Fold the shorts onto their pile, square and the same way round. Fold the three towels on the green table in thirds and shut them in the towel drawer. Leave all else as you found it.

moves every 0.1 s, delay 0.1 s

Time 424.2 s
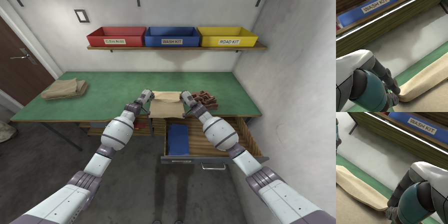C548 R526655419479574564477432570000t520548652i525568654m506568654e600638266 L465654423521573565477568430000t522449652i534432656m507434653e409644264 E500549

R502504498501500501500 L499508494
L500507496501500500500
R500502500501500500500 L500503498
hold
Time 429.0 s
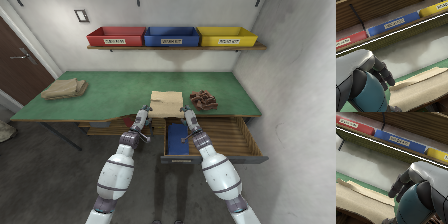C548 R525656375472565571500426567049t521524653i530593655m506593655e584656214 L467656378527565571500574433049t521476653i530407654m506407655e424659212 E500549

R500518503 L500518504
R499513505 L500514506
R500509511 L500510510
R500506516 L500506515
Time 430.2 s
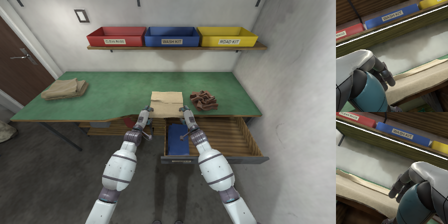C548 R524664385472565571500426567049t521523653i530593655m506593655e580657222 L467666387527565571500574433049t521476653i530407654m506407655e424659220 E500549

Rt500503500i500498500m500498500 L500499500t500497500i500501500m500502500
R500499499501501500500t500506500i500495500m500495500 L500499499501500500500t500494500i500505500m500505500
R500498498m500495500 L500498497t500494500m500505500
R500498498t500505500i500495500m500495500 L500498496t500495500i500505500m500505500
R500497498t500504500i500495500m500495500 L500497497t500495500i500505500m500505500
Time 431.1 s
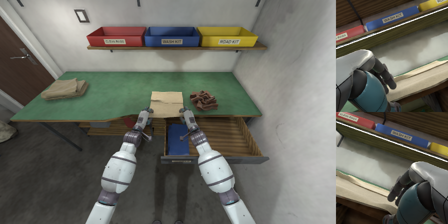C548 R525663383473564572500425567029t521533653i530582655m506582655e579657220 L467664384527564572500575433029t521466654i530417655m506417655e424659218 E500549

R500498498t500504500i500495500m500495500 L500498497t500495500i500505500m500506500
R500499498t500505500i500495500m500494500 L500498497t500495500i500505500m500506500
R500498498t500505500i500495500m500494500 L500498498t500495500i500505500m500506499
R500498498t500505500i500495500m500494500 L500498498t500495500i500505500m500507499
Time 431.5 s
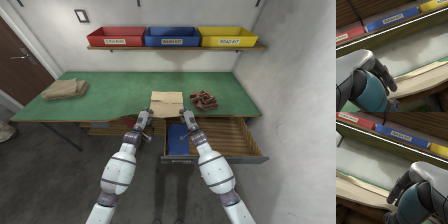C548 R525662383473564572500425567017t522538653i530576655m506576655e579657219 L467663383527564572500575434017t522460654i530423655m506423655e424659217 E500549

R500498498t500505500i500495500m500494500 L500498498t500495500i500505500m500507499
R500498498t500505500i500494500m500494500 L500498498t500495500i500505500
R500498498t500505500i500494500m500494500 L500498498t500495500i500505500m500506500
R500498498t500506499i500494499m500494499 L500497498t500494500i500505500m500506500
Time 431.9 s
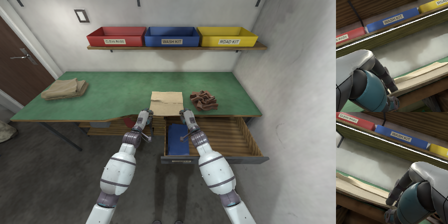C548 R525661382473564572500425567007t522543654i530571655m506569655e579657218 L467662382527564572500575434006t522455654i530429655m506429655e424659216 E500549

R500499498t500506499i500493499m500494499 L500498498t500494500i500506500m500507499
R500499498t500506499i500494499m500494499 L500499498t500493499i500506500m500503498
Rt500502499i500494499 Lt500496499i500507499
R500499500t500508498m500497498 Lt500488497i500507498m501508497
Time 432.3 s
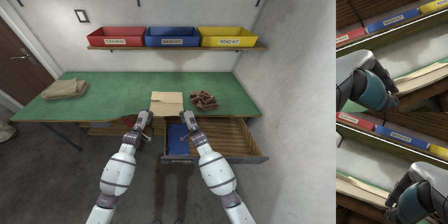C548 R524661381473564572500425567001t521544654i530566655m506564655e580657218 L467662382527564572500575434002t522454655i530433656m505429657e424659215 E500549

Rt502522493i499487495m501493496 L500500500t502476492i499514494m501512496
Rt504534487i499480491m501489494 Lt503464485i499521490m501515494
Rt504537484i498477489m501487493 Lt504462482i499524488m501514493
hold
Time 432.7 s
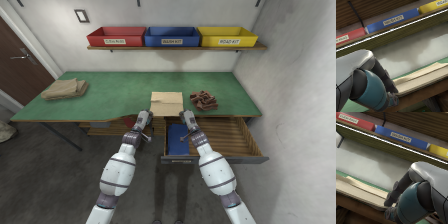C548 R524661381473564572500425567000t523546654i536563655m505563655e580657218 L467662382527564572500575434000t520450654i526433655m505435655e424659215 E500549

Ri492481491
Ri494479490
Ri496478490
Ri498477489
R501499501 L500498500
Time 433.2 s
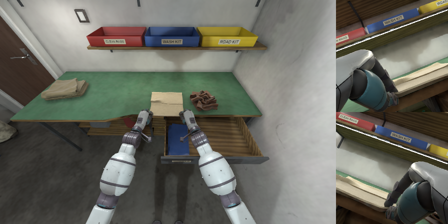C548 R524661381473564572500425567000t520547653i531564655m504562654e580657218 L467662382527564572500575434000t522450654i528433655m506435655e424659215 E500549

R500493503498500500500t505535484 L500492503498500500500
R500485506496500500500i498477489e521493517 L500484506496500500500
R500478510494499500500e529490526 L500476510494500500500
R501475513492499500500e530488533 L501473512492500500500
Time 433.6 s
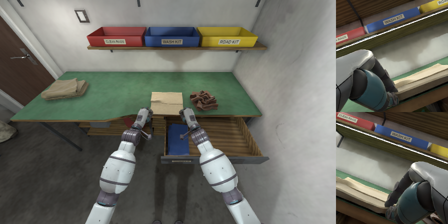C548 R524657383473566570500428569000t520547653i530564655m504562654e583656221 L467657383527567569500572431000t522450654i528433655m506435655e425659217 E500549

R500476514491499500500e528486536 L500475513491500500500e492497527
R500478515490500500500e525485537 L500478513490500500500e483494531
R500481515489500500500e521484537 L499482513489500500500
R500483514489500500500 L498483514489500500500
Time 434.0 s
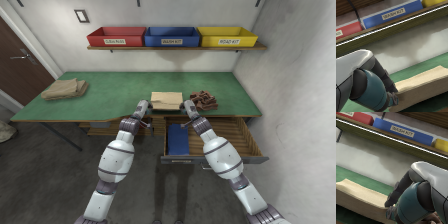C548 R524648388472575560500437578000t520547653i530564655m504562654e594651235 L467648388527575560500562422000t522450654i528434655m506435655e422657228 E500549

R501485514489500500500 L500484515489500500500
R501488514489499500500 L500487515489500500500
R501488515489499500500 L500488515489500500500
R500489515488500500500 L499490515489500500500
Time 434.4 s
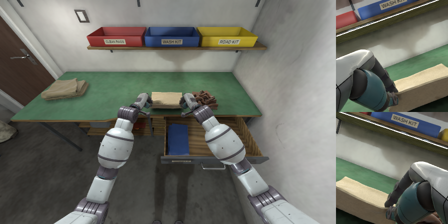C548 R524642394472583548500450587000t520547653i530564655m504562654e599645250 L467642394528584547500549413000t522449654i528433655m506435654e420655242 E500549

R500491516488500500500 L499491516489500500500
R501493517489500499500 L499492516489500500500
R501493517489500499500 L500493517489500500500
R500494517489500500500 L500494517489500500500
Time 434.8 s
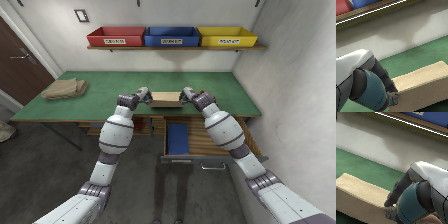C548 R524639400472590533500465594000t520547653i530564655m504562654e600639264 L467639400528590533500535406000t522449654i528433655m506435654e421650257 E500549

R500494518489500500500m503489495 L499495518489500500500
R500495519489500500500 L499496518489500500500
R500495519489500500500 L500496519489500500500
R501497519489500500500 L499497519489500500500
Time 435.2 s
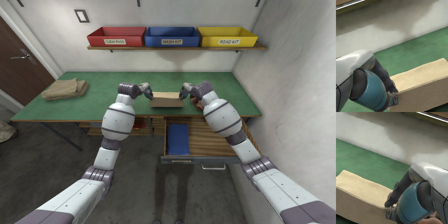C548 R524637407472594518500481598000t520547653i530564655m504562654e597633277 L467637407528594518500519402000t522449654i528433655m506435654e422644271 E500549

R501498519489500500500 L499498519489500500500
R500499520489500500500m502489494 L500499520489500501500e494476533
R500501521489500500500 L500500521489500501500e488472534
R500502521490500499500 L498501521489500500500t504465484e494473532
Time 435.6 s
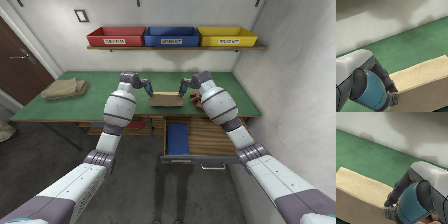C548 R524637414472596503500497600000t520547653i530564655m504561654e592625289 L467637415527596503500503400000t522449654i528433655m506435654e422635285 E500549

R500503521490500499500 L499503521490500500500e504475529
R501504522489500500500 L500505521490500500500e508475529
R501504523489500500500 L500505522490500500500e504471530
R501507523490500500500 L499507523489500500500e500467530
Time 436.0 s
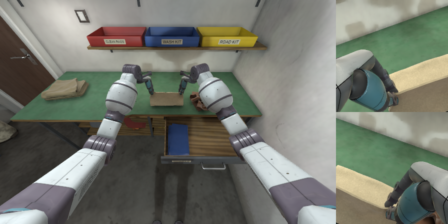C548 R524639423472595487500514599000t520547653i530564655m504561654e585617301 L467638423528595487499487401000t522450654i528434655m506436654e423624298 E500549

R500509524490500500500 L498510524489499500500e505466530
R500513524490500499500 L498512524490499500500
R500516524490500499500 L500516524491500500500
R501518523491500499500 L499519523492500501500
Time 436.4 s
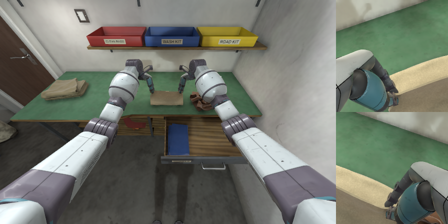C548 R524643432472592472499529596000t520547653i530564655m504561654e576605313 L467643432528592472500471404000t522450654i528434655m506436654e426609311 E500549

R501518520494501499500 L499519520493500501500
R501517517496501499500 L499517517496500500500
R501515512 L499514512498499500500
R501510508500500499500 L500511508499499501500
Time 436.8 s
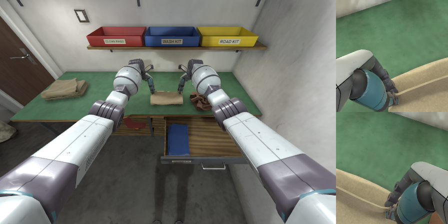C548 R524650439472588462499539592000t520547653i530564655m504561654e563591322 L467650439528588462499461408000t522450654i528434655m506436654e435593322 E500549

R501506504500500499500 L499506504
hold
hold
L500501500
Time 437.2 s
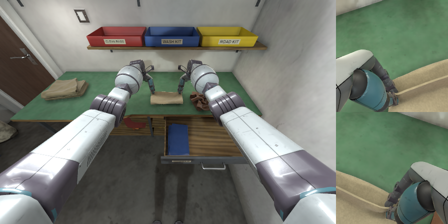C548 R524652441472588462499540592000t520547653i530564655m504561654e559586325 L467652441528588462500460408000t522450654i528434655m506436654e438588325 E500549

hold
Rt505535485 Lm501510495
R501501502502500500500t504524490i499487494m502497497 L500500502502500500500t502476490i501514494m500503497
R501501504503500500500t502502497i499506499m501512500 L499500504503500500500t500500497i502495499m500490500
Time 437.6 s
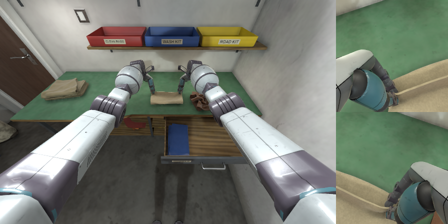C548 R524652441473588462500539592000t520547653i530564655m504561654e559587325 L467652441528588462500461408000t522450654i528434655m506436654e438588324 E500549

R500500505504500500500t501487500i499518500m501519501 L499501505504500500500t499517499i501482501m500486499
R500499506506500500500t500483500i499519500m501516500 L500499506506500500500t499520499i500481500m500484500
R500500506507500500500t500481501i499518499m501516500 L500499506507500500500t499520500i500484499m500484501
R500500505506500500500t500492500i500507499m500507500 L501499506506500500500t500508500i500495499m500492501
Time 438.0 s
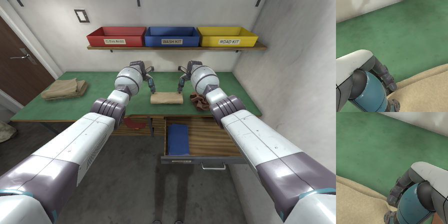C548 R524653444473591469500532595024t521535653i530581655m506579654e561589324 L467652444527591469500468405025t522465653i530417655m506421653e437591323 E500549

R499497506506500500500t500499500i500501500 L500498506506500500500t500501501i500501500
R500498505506501500500 L500497506506500500500
R500498505507501500500m500499500 L499498505507500500500
R500497505507500501500i500499500 L500497505507500500500
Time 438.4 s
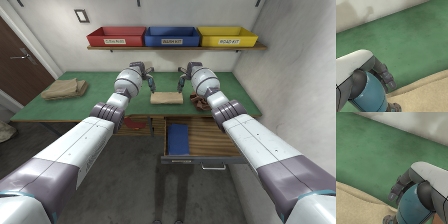C548 R524652446473594477501524597033t521531653i530585654m506585654e563593322 L467652447527593477500476403033t521469653i530416655m506415654e435595321 E500549

R500494506506500501500 L500496505506500500500
R500495506506500500500 L501494506506500500500
R499493506507500500500 L500494506506500500500
R500493504506500500500 L500493505507500500500
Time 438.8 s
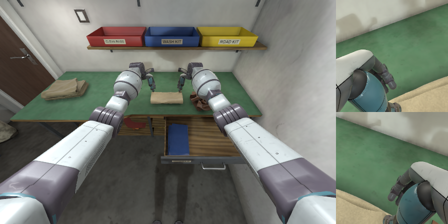C548 R524650449473595486500514599032t521532653i530584654m506584654e566597320 L467649450527595486500485401032t522468653i530416655m506415654e433599319 E500549

R500491502506500500500e511507494 L500491502507500499500
R500490500506500500500 L500490500506500499500
R500490498506500500500 L500490499506500500500
R500488499507500501500 L500488499506500500500
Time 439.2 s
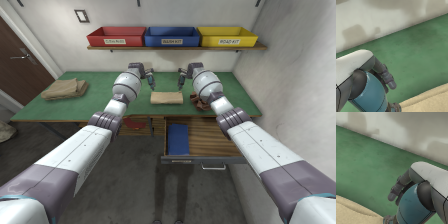C548 R524646450473596495500505600032t521532653i530584654m506584654e570600317 L467646451527596495500495400032t522468653i530416655m506415654e431604316 E500549

R500487499507500501500 L500487498506500500500
R500486498506500500500 L500485499506500500500
R499485498505500500500 L501486498506500500500
R500488498504500500500 L500487499505500500500
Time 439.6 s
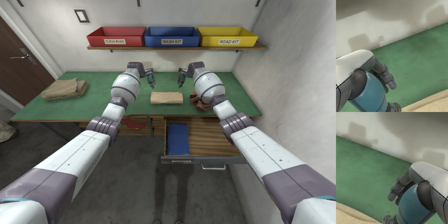C548 R524640450473596504500496600032t521532653i530584654m506584654e574605314 L467640450527596504500504400032t521468653i530416655m506415654e428608312 E500549

R501490499504500500500 L499491499503500500500
R501492500 L500494500502500499500
L501497499
L500499500
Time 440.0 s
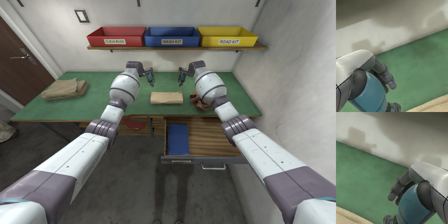C548 R524636450473596509501491600032t521532653i530584654m506584654e576607312 L467636450528596509500509400032t521468653i530416655m506415654e426611310 E500549

hold
R499500500501499500500 L500500500
hold
R500500500500500500500
